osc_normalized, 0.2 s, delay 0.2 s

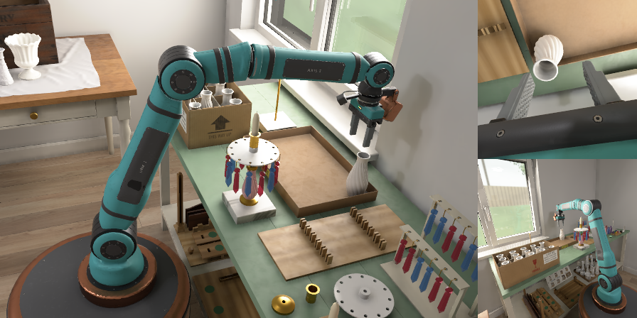R 772 -287 211, 0 1 -100, 18 98 1, 64. Base. Camera -269 -1169 962, 47 69 -55, 85 -53 6

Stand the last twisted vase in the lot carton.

[0.000, -0.006, -0.011, 0.000, 0.000, 0.000, -0.16, 0.000, 0.000, 0.000]
